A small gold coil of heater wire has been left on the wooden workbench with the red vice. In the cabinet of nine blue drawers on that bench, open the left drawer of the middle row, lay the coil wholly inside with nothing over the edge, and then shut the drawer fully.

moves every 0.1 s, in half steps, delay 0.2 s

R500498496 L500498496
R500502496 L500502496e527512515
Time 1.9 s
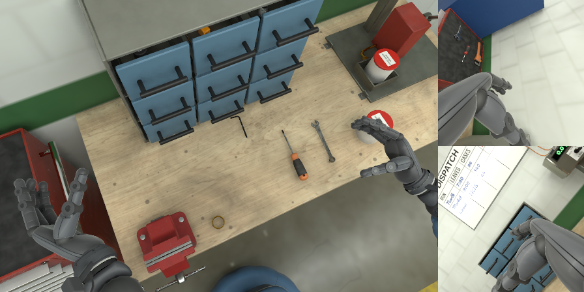C568 R581664314401488507508490599096t517487622i529606624m506607625r482607621e657718230 L432629284487483598592462505096t517513622i529394624m506393625r482393621e455701215

R500516498e504516504 L500516498e571534538
R500534500e506530502 L500534500e598550549
R502546500e504538498 L502546500e604552544
R502548498e504538496 L500548498e595546537
R500542496e504538498 L500544494e581536531
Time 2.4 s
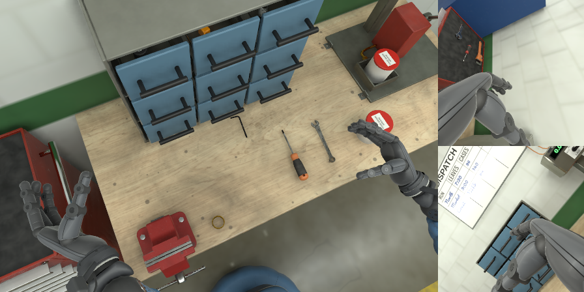C568 R581673314401488507508490599096t517487622i529606624m506607625r482607621e658724230 L432638285488483598592462505096t517513622i529394623m506393625r482393621e473711224

R498536494e502538502 L498538494e571526530
R498530496e502538506 L498530496e569514534
R500518496e500532510 L500518496e567500536
Le551488524
hold
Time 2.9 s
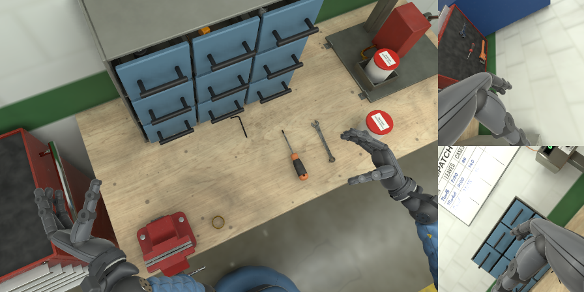C568 R581682314401488507508490599096t517487622i529606624m506607625r482607621e659734230 L432647284488483598592462505096t517513622i529394623m506393625r482393621e494717233

hold
hold
hold
hold
Rr501494501
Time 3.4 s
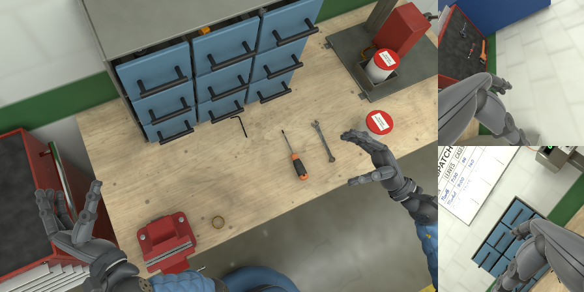C568 R581682314401488507508490599096t517487622i529606624m506607625r482607621e659734230 L432646284487483598592462505096t517513622i529394623m506393625r482393621e496715234

Rr503467498
Rr505439475
Rr504446454
Rr502472452
Rr500493471
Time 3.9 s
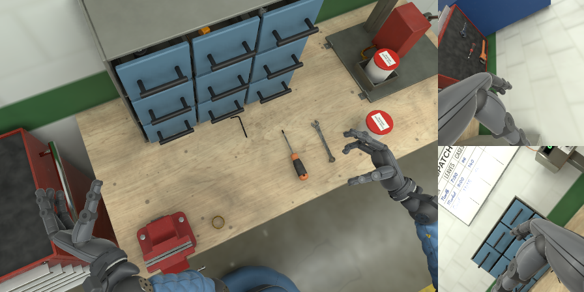C568 R581682314401488507508490599096t517487622i529606624m506607625r487542586e659734230 L432647284487483598592462505096t517513622i529394623m506393625r482393621e496715234

hold
Rr500500496
R494504494t500505501i500496501m500495500r500500498 L498500504498500502500t500496501i500504501m500505500r500505500
R482516491502498496500t500510502i499490501m500489500 L497502520494502508500t500490502i499510501m500511500r501511500e472514491
R466530487504494490500t500514502i499489501m500488500 L497504538491504516500t500490501i499511501m500512500r501512500e443524482
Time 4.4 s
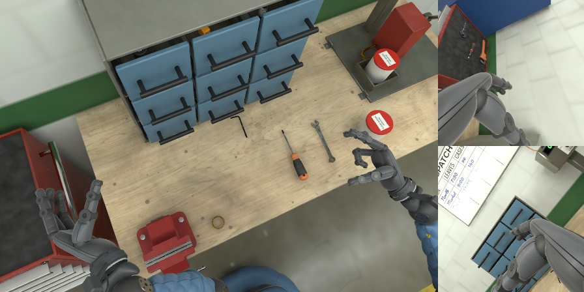C568 R581682313401488507508490599096t517488622i529605624m506606625r487540567e659734230 L432647285487483598593463506096t517512622i529395624m506394625r482394621e496715234

R451544484504492486500t500512501i499488500m500488500 L496508552489504522500t500488500i499512500m500512500r501512500e427526474
R443554480505490482500t500507500i499489500m500488500 L500514558485504527500t500489500i499511500m500512500r501512500e421522471
R437558478507488480500i500496500m500495500 L506518558481506529500t500488500i499511500m500512500r501512500e419516469
R435558478507486476500t500503498i500496500m500495500 L512518554481508531500t500486500i499511500m500512500r501512500e419508469
R435560478507484474500t500499500 L516520547481508531500t500488500i499511500m500512500r501512500e421502467
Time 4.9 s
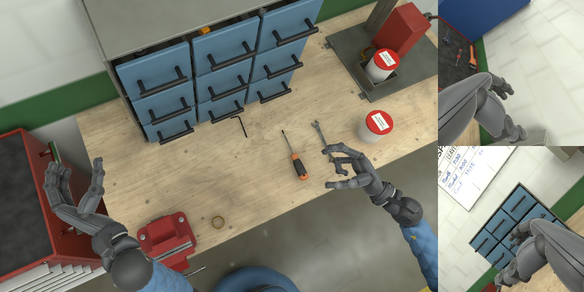C568 R567696309400501498498485599068t517503624i527587625m506587625r487540567e658735231 L432650300494495600599484506063t517494624i527415625m506414625r484415621e477721227

R435560478509484474500t500512501i499490500m500491499r500500498 L517522543481506531500t500498500i500501500m500501500r500505500e423494469
R435560476509484472500t500504500i500499500m500499500r500501500 L521520539481506531500t501488498i499507499m500504499r500504500e427486472
R435560478507484472500t500511499i500496499m500496499r500500499 L523522535481508531500t500499500i500504500m500503500e441484478
R435558478507482472500t500498499i500504500m500504500r500500501 L525524531481508531500t500497500e463488485
R437560478509482472500 L527524529481506531500t500489498i499507499m500504499e480492493
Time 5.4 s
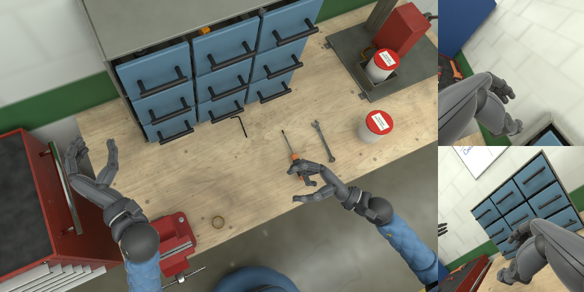C568 R549714303405527484479480596054t517512624i527582625m506582624r487540566e654736239 L438658313499513599599514500037t518479623i526426624m506425624r485425621e458719219

R437560480509484472500 L529524529481506531500t499500500i500500499m500501500
R437562480507484472500 L529524527481506531500i500498500
R437564478507484474500 L529526523481506531500
R439566478509486476500 L531526521481506531500
R439568478507488478500 L533526521481508531500
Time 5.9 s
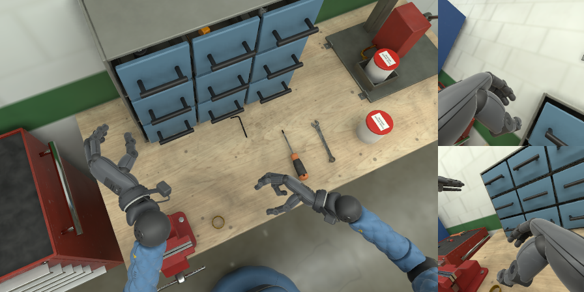C568 R532733297419552473458482589060t517509623i527585625m506585624r487540566e643738248 L445666321498531595590542489036t516479623i526427624m506427624r485426621e454717218

R445568480505488480500e446516510 L535524521481508531500
R453566482505490484500 L535528519481506531500
R463558483504494488500 L537530517481506531500e492486504
R476544489 L537530517481506531500
R486528492 L537528517481506531500
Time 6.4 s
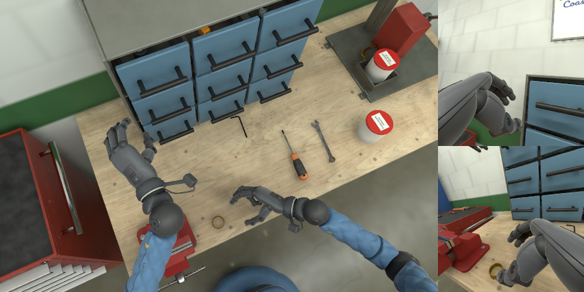C568 R518753292432567468447485583060t517509623i527585625m506585624r487540566e631742250 L454675327492547588573563474037t516480623i526426625m506427624r485426621e452715219

R494512494 L541532519481506531500
L541534519481506531500
L543534519481508531500
L545538518481508531500
L545542520481506531500e513488518
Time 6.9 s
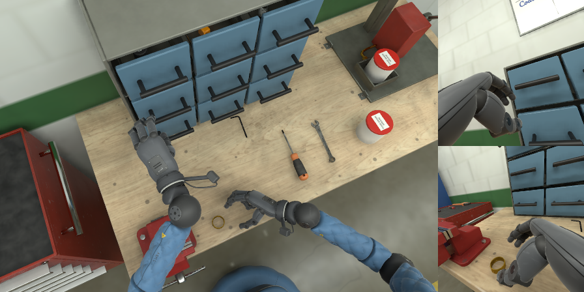C568 R516757291433567469447485583060t517509623i527585625m506585624r487540566e629743249 L466687333479559578548576455037t516480623i526426625m506427624r485426621e454712222

L545546522481506529500e517488521
L541548527483506527500e521490521
L533546529487504520500
L517536529
L507524524498502502500
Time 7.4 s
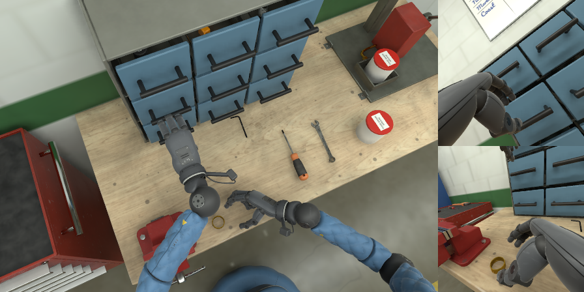C568 R516757291433567469447485583060t517509623i527585625m506585624r487540566e629743249 L475699340468564570528577443037t516480623i526426625m506427624r485426621e459710227

hold
hold
hold
hold
L500498498
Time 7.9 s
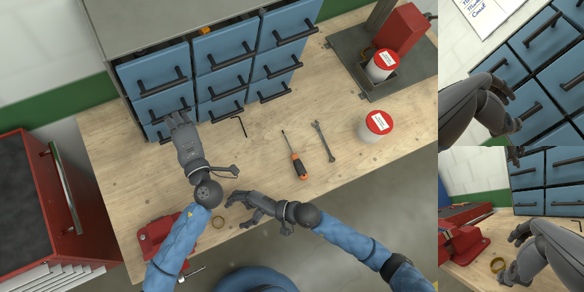C568 R516757291433567469447485583060t517509623i527585625m506585624r487540566e629743249 L476703344468564570527577442037t516480623i526426625m506427624r485426621e461710228

hold
R500496498
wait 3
R490504492 L492504512
R476512489 L483512529
R465522485 L479524537
R463530485 L479534539
R465534485 L483534533
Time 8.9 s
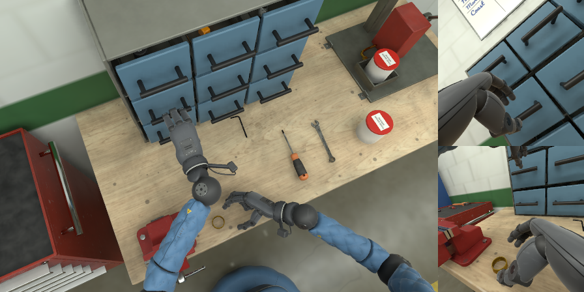C568 R513759290433567469447485583060t517509623i527585625m506585624r487540566e625745248 L474705348468564569527576441037t516480623i526426625m506427624r485426621e463709230

R470534487502500500500 L489526524
R478530489 L492516514
R484524493 L496508508
R490516494 L498502502
R496510496
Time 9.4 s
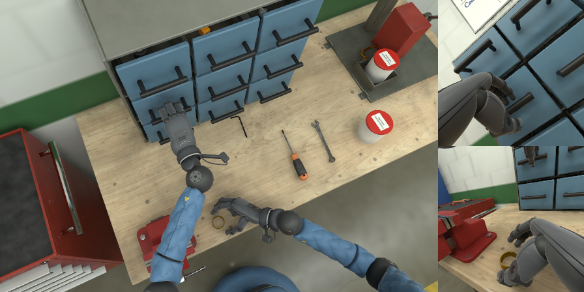C568 R504769287433567469447485583060t517509623i527585625m506585624r487540566e618747246 L470713356468564570527576441037t516480623i526426625m506427624r485426621e468707233

hold
hold
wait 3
L500494494
hold
hold
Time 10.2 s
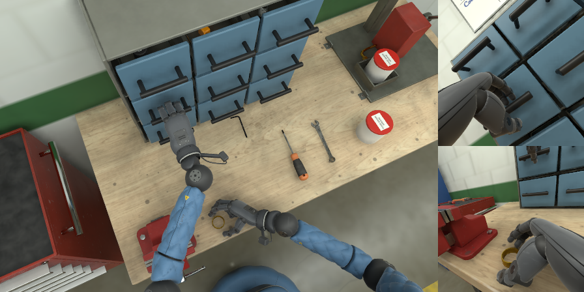C568 R503771287433567469447485583060t517509623i527585625m506585624r487540566e618747245 L470713356468564570527577442037t516480623i526426625m506427624r485426621e468707233

hold
R500498498t500506500i500496499m500495500 Lt501495500i500504500m500505500r500505500
R500500498t500512500i499490499m500490500
Rt500513500i499488500m500488500 Li500505500m500505500r500505500
Rt500503500i500499500m500499500 Lt500497500i500505500m500505500r500505500
Rt501513498i500494500m500494499r500500498 Lt500497500i500504500m500505500r500505500
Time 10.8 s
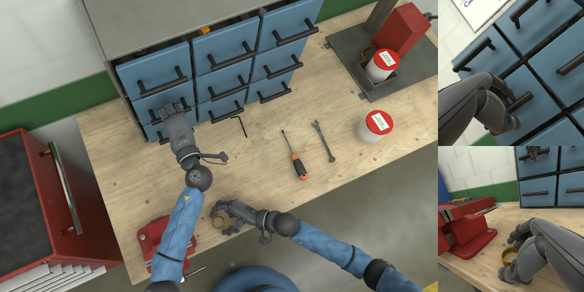C568 R503771287433567469447485583039t517519624i526575624m506576624r487540566e618747245 L470713356468564570527577442027t517475623i526431625m506432625r485431621e468707233

Rt502526493i499488498m500488497r500500497 Lt500497500i500505500m500505500r500505500
Rt503535488i499481496m500482495 Lt500497500i500505500m500505500r500505500
Rt502530489i499487496m500481493r500500497 Lt500497500i500505500m500501500r500505500
Rt502529490i499486496m500478493r500500497 Lt500496500i500505500m500499500r500500499
R500494498t502525492i499487497m500481495r500500497 Lt500496500i500500499r500499499
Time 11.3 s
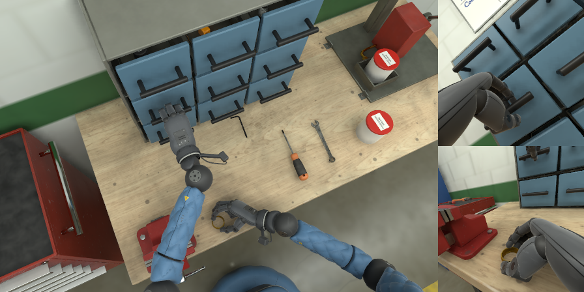C568 R503771287433567469447485583031t518526623i526570624m506577625r487540563e618747245 L470713356468564570527577442018t517472623i525437625m506437625r486437622e468707233

R502480504t501521494i499490498m500484496r500500497 Lt500496500i500499499
R502462514t500516496i500493499m500487497e494496512 Lt500496501
R505446530t500511498i500496499m500489498r500501497 Lt500496500i500499500
R508436546500498500500t499507499i500498499m500491498 Lt500495500
R510432560500496500500t500505499i500500499m500493498 Lt500498499m500501499
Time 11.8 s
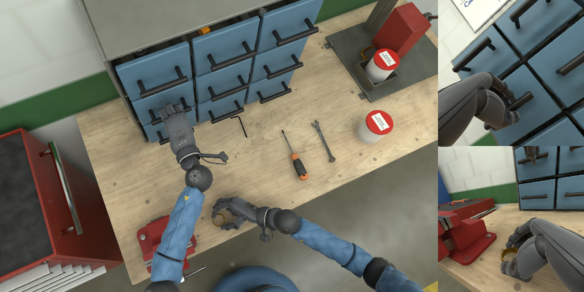C568 R504762292433567469447485583032t517524623i525568624m506576625r487541558e617746248 L470713356468564570527577442014t517466624i525436624m506436625r486436621e468707233

R510430568500494500500t500504499i500502500m500494499r500501499 L500496496t501486495i499507498m500505498r500502500
R512432572500494498500r500501500e492462568 L502496490t503473488i499515495m500509496r500504499
R512436572502494498500t500508498i500499500m500492498 L505496482t505465482i498519492m500512495r500506498e490502494
R510436570502494500500t501513497i500496499m500490497 L511494470t505467483
R510432570502494500500t501516497i500495499m500489497 L519494457t505469484i498520492r501507498
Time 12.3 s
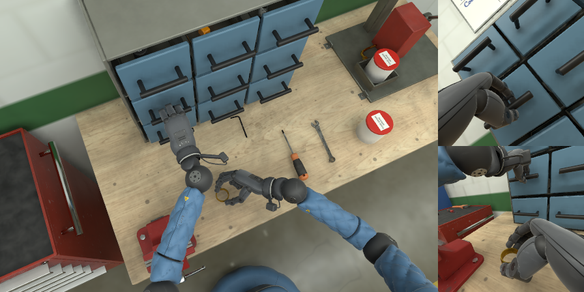C568 R507745312435568465442485580033t517522623i526569624m506576625r487542557e617736266 L470714355468564570527577441009t517462623i525436624m506436625r486435621e467708232

R512432568502494498500r500501499 L526492441t505469483r500506498
R512432566502494498500i500498500m500488497 L532492429m500512495
R510434568502494500500t500512497m500489497 L530492429t505468483i498519493
R510434572500494500500t500509498i500501500m500490497 L530494433e481524473
R510430568500494498500t499505499i500503501m500491498 L530494431
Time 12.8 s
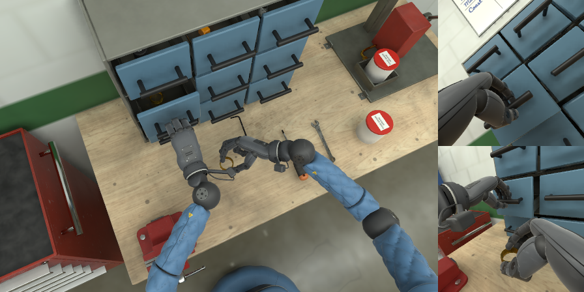C568 R510729330438569463437485576030t517524623i525564623m506577625r486543556e612722281 L476713341468564570527577441009t517462623i525437624m506436624r486436621e462716224

R508426562502494498500t499503499i500504501m500492498 L532494429
R508428550502496500500r500499501 L530494431
R507434538502496500500i500502500m500493498 L528494435
R505446522t500508499m500493498 L524494443e493512482
R502458510t501512498i500498500m500491498 L520494453t505467482r500504499
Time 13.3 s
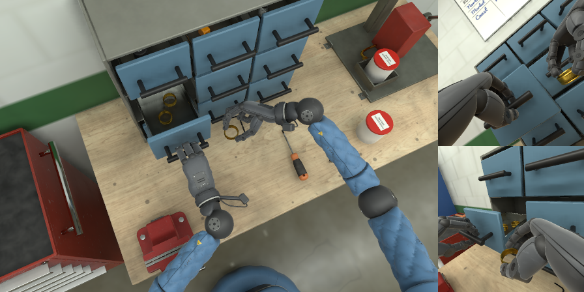C568 R512711346440569459433485573034t517521623i525568624m506575625r487542557e604705292 L484713324468564570527577441009t517462623i525437624m506436624r486436621e458723216

R500476502t501516497i500495499m500489497 L515494463
L511494474
Rt501513497m500489497r500501499 L507494484
Rt500510498i500501500m500490497
Rt500508499i500503501m500491498
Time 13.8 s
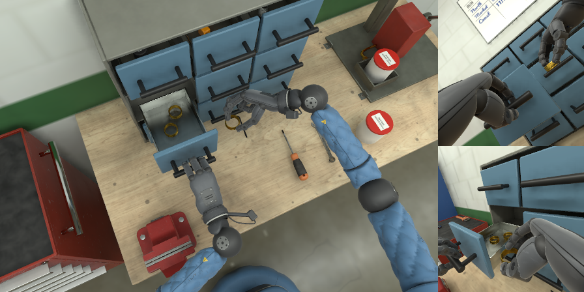C568 R512705348441569459433485573030t517523623i525564623m506576625r486542557e603701293 L488713316468564570527577441009t517462623i525437624m506436624r486435621e458725213

Rt500507499m500492498
Rt500506499
Rt500505499i500502500m500493498r500499501
R502496494t499503499i500502500r500499502
Ri500502501m500494499r500499503
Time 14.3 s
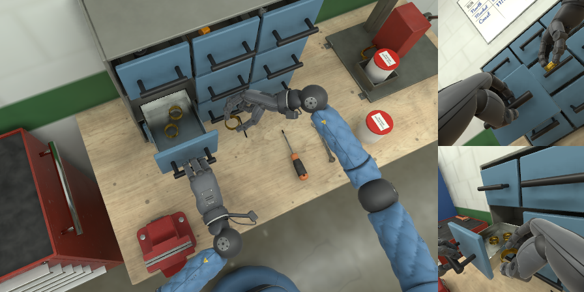C568 R512705348440569459433485573033t517522624i525568624m506576625r486543557e603701293 L488713316468564570527577441009t517462623i525437624m506436624r486435621e458725213

R502496494t500506499m500493499
Rt501512498i500498499m500492498
Rt501515498i500496499m500491498r500500499
Rt501512498r500501498
R492496498502502498500t500509498i500499500m500492498
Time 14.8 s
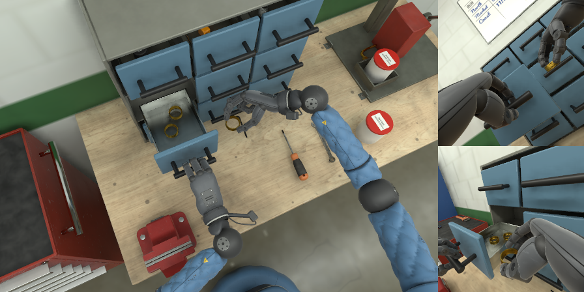C568 R512705348440569459433485573032t517522624i525567624m506575625r487542559e603702293 L488713316468564570527577441009t517462623i525437624m506437624r486435621e458725213

R478496499504506496500t500506499i500502500m500492498r500501498e474494501
R464496499508510492500t500504499i500503500m500493498r500500499
R456496501512514490500t500503499m500494498r500499501 Lt506466482m500510496
R454494502514516488500i500502501r500499503
R450496500516520485500t500508499i500499500m500493498
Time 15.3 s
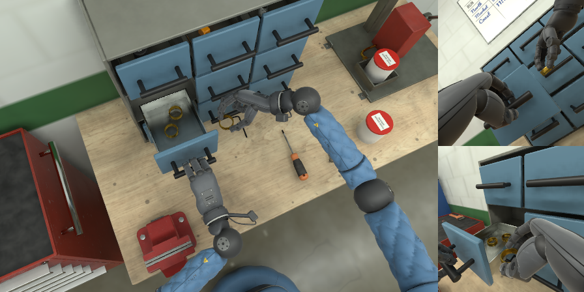C568 R505705349442575467437485577034t517521624i525568624m506575625r486543557e599700293 L488713316468564570527577442009t517462623i525437624m506437624r486435621e458725213

R446498502518522485500t501513498i500497500m500492498r500500501
R442502502518524485500t501518496i500495498m500490497r500500499
R440506502518522485500t501515497i500496499r500500498e450472498
R438516502516516487500t500511498i500499500m500490498r500501498e448462498
R448526504510510494500t500509499i500501501m500490498e452470494
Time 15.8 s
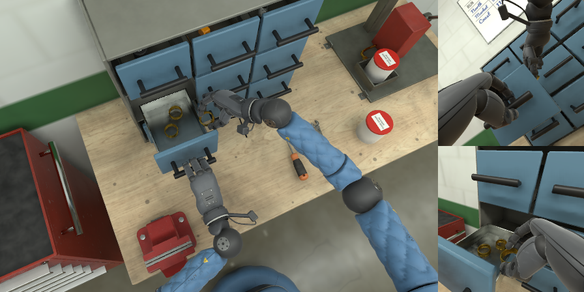C568 R490707351449586491451480585030t518524623i525564623m506576625r487542558e588695293 L488713316468564570527577442009t517462623i525437624m506437624r486435621e458725213

R466534503504506498500t500507499i500502501m500491498
R482540501t500505499i500503500m500492498r500500499
R494540498t499504499i500503500m500493498r500499500
R500534496t499503499i500503500r500499501
R504526496m500494499r500499503
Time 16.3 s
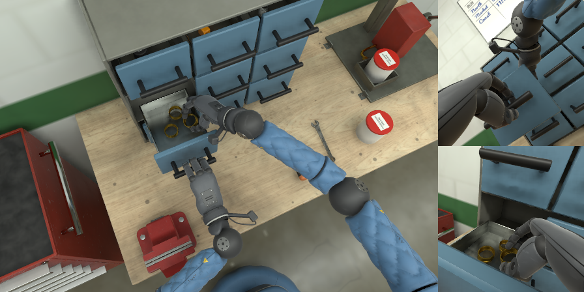C568 R481717353452588497455478587033t517522624i525567624m506575625r486543557e580693291 L488713316468564570527577442009t517462623i525437624m506437624r486435621e458725213

R504520496t500508499i500500501m500493498
R504512496t501513498i500497500m500492498r500500501
R502504496t501516497i500495499m500490497r500501499
Rt501513498i500497499m500491498r500501498
Rt500509498i500499499m500492498r500501498
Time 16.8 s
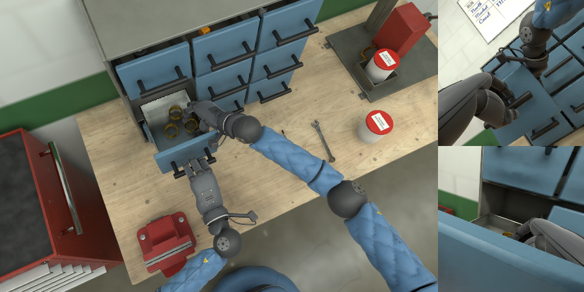C568 R481723353452587497455478587032t517523624i525567624m506575625r487542559e580695290 L488713316468564570527577441009t517462623i525437624m506437624r486435621e458725213

Rt500507499i500500499m500493498
Rt500506499i500501500
Rt500503499i500500501m500496499 Lt507466481
Rt500501500m500499500
Rt500499500i500501500m500501500
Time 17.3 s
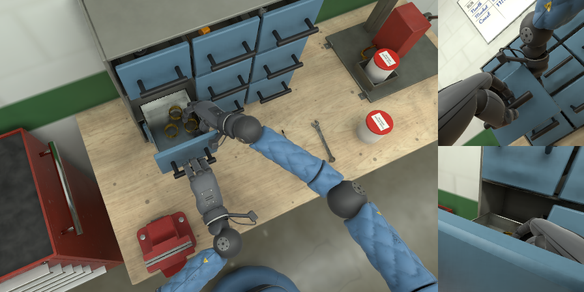C568 R481723353452587497455478587034t517522624i525568624m506576625r486543557e580695290 L488713316468564570527577441009t517462623i525437624m506437624r486435621e458725213

Rt500499500i500502500m500501500
Rt500498500i500503500m500502500
Rt500497500i500503500m500503500
R502496496t500497500i500503500m500503500
Rt500497500i500505500m500501500r500498504
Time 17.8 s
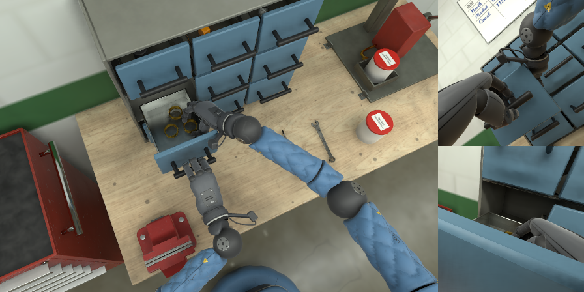C568 R481723353452588497455478587040t517519624i526571624m506579625r486543557e580695290 L488713316468564570527577441009t517462623i525437624m506437624r486435621e458725213

Rm500498500
Rt500498500r500499504
R502490496
R502480496
R504464496
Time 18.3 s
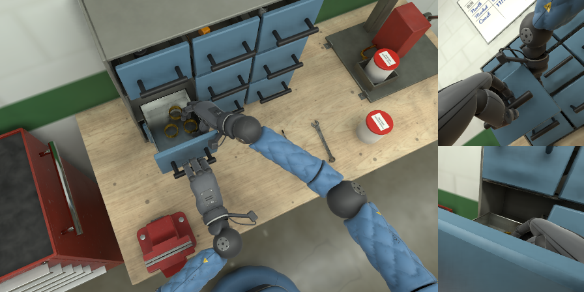C568 R481723353452588497455478587044t517517624i526576624m506578625r487541562e580695290 L488713316468564570527577441009t517462623i525437624m506437624r486435621e458725213

R504452496
R514446494i500501500r500499502
R532442491500498500500m500499499r500499503
R554450490494492504500r500499504
R570466490486484512500e561514514
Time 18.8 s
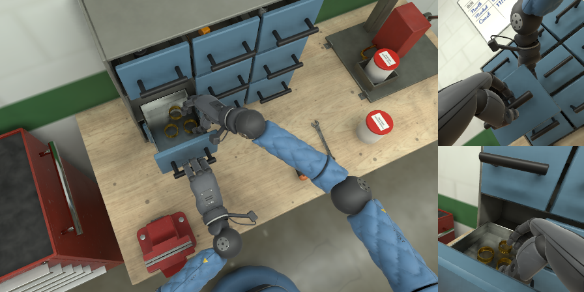C568 R484711352452588497455478586044t517516624i526576624m506578625r487540564e584691293 L488713316468564570527577441009t517462623i525437624m506437624r486435621e458725213

R574482489481476517500e560524506
R570490490481474519500
R568494490481474519500 L498494502
R572496490479472519500 L494494512
R576496485482482515500 L489494524
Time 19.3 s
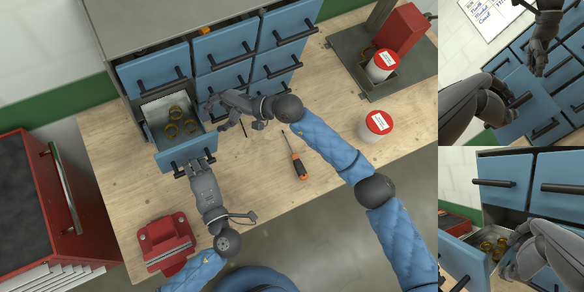C568 R504705349442576470439484577044t517516624i526577624m506577624r487540566e601696295 L488713317468564570527577441009t517462623i525437624m506437624r486436621e458725213

R579498481490498510500 L481494539i499517493m500509497r500503499
R577494479494512504500 L478494549e503476526
R567490478498520502500 L472494559e505472532
R551490476500520500500 L468494567e509470534
R539492479498514500500 L466494571e515468538
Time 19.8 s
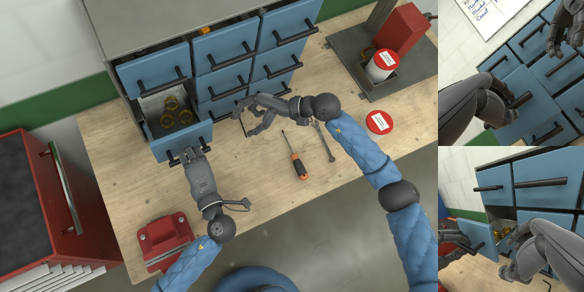C568 R524704344435570469444485582044t517516624i526577624m506577624r487540566e621703292 L482713330468564569527576441009t517463623i525438624m506437624r486436621e459721218

R526492487500508500500 L466494569e517468537
R512498494500504500500 L470494565e519468537
L474494555
L479494543
L485494531
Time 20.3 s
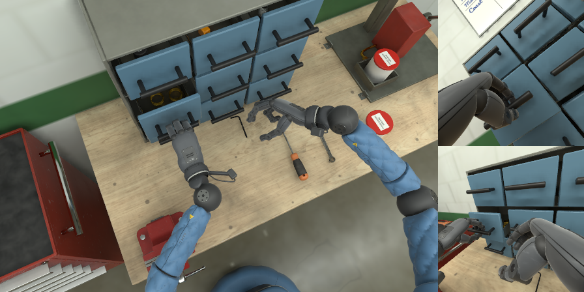C568 R528703343433569472449485585044t517516624i526577624m506577624r487540566e629704290 L474713347468565569527576441009t517462623i525438624m506437625r486436621e463713228

L489494520
L492494512
R500496496 L494494508
L496492504
L500492498
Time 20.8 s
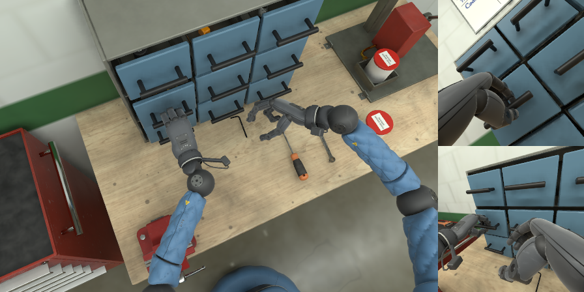C568 R528703343434569472449485585044t517516624i526577624m506577624r487540566e629704290 L470714354468564570527577441009t517462622i525437624m506436625r486435621e466709231

L504492492
L502492492
L502492494
L502492496
L500492496
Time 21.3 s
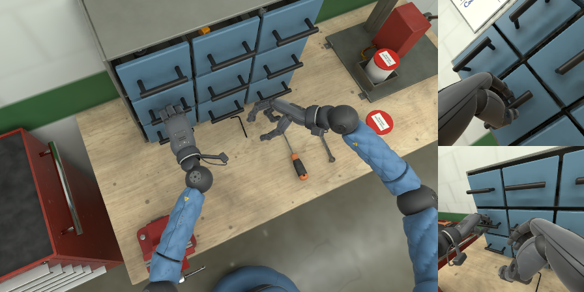C568 R529703343433569472449485585044t517516624i526577624m506577624r487540566e630704290 L470714356468564569527577441009t517462622i525436624m506436625r486435621e467708232

L500492496
L500492498
L498492498
L498492500
L498492502
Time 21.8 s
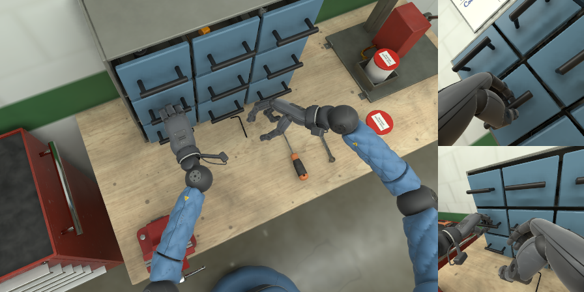C568 R529703343434569472449485585044t517516624i526577624m506577624r487540566e629704290 L470714356468564570527576441009t517462622i525437624m506437625r486435621e467708233

L496492502
L496492504
L496494506i499516494r500502500
hold
hold
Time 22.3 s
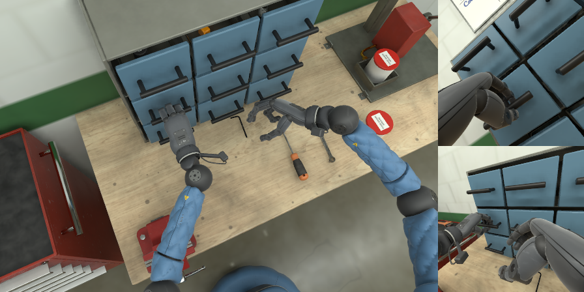C568 R529703342433569472449485585044t517516624i526577624m506577624r487540566e629704290 L470713357468564570527576441008t517463623i525439623m506438624r486437620e468707233

Lt507465481i499514495m500506498r500502500
L500482496t506468482r500504499
Lr500504499
hold
R500494492 Lt504473486i499512495m500504497r500504499
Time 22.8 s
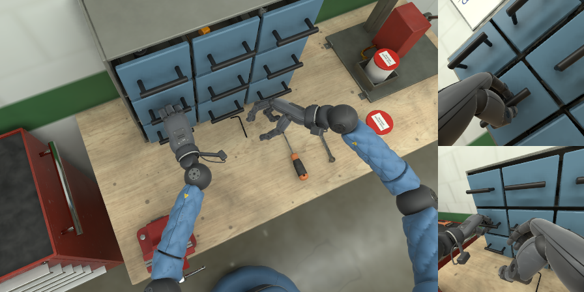C568 R528703343434569472449485585044t517516624i526577624m506577624r487540566e629704290 L469715358468565569527576441000t518457621i524443622m506443623r486439620e468707234

hold
Li499512495
hold
Lt504472485r500504499
Lt503478490i499509497m500503499r500503499
L502480492t501492497i500503499m500501499r500501500
Lt500501500i500499500m500499500r500499500
L502482490i500499500m500498500r500498500
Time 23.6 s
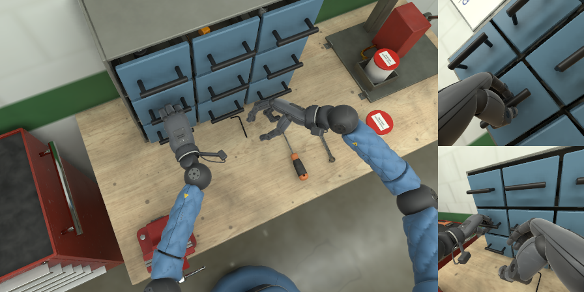C568 R528703343434569472449485585044t517516624i526577624m506577624r487540566e630704290 L469715358468565569527576441000t517459622i524443623m506444623r486441620e468707233

L502490488t500497499i500498500m500498500r500497500
L502498490t501494498i500497500m500498500r500497500
L500500490t501499498i501493500m500494500r499494500
Lt501509498i501484501m500488500r499489500
L500498492t501514499i501484502m500484501r499489500
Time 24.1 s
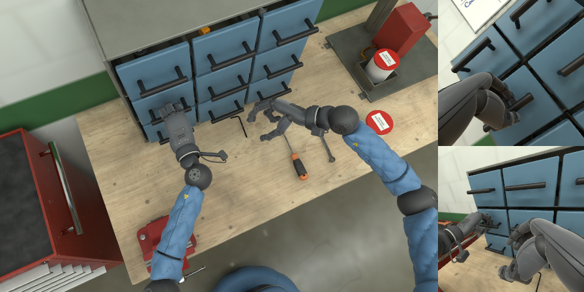C568 R529703342434569472449485585044t517516624i526577624m506577624r487540566e629704290 L470713357468564570527577442013t517468623i525438623m506439623r486436621e468707233

L502494486t500514500i501491501m500490501
L505488480t499507501i500498501m500496501
L507478468t499501501i500501500
R500496496 L510470456e471504483
L508464444
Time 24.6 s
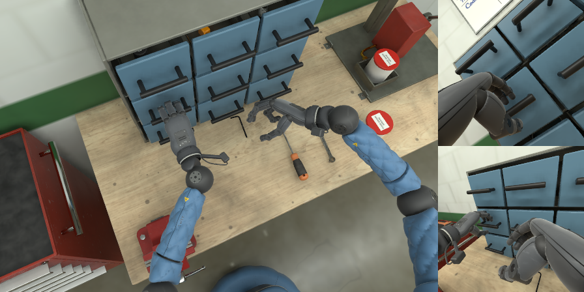C568 R528703343433569472449485585044t517516624i526577624m506577624r487540566e629704290 L471710354468564570527577442042t517483623i526424625m506425624r485425621e465709231

L508460436
L506464430
L506466430
L504472434
L504478442e475504479
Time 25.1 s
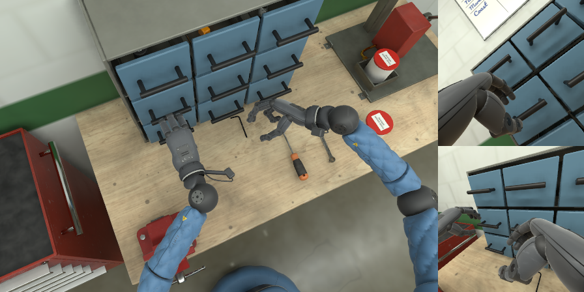C568 R529703342433569472449485585044t517516624i526577624m506577624r487540566e629704290 L473701338468564570527577442040t517481623i526425624m506425624r485425621e455712223

L502484454
L501488468
L499494482
hold
hold
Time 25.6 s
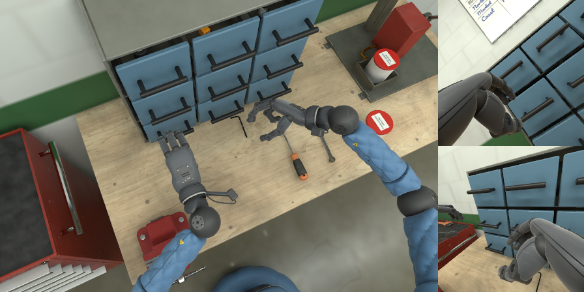C568 R529703342434569472449485585044t517516624i526577624m506577624r487540566e629704290 L474697325468564570527577442040t517481623i526425624m506425624r485425621e451713219

hold
hold
hold
hold
hold
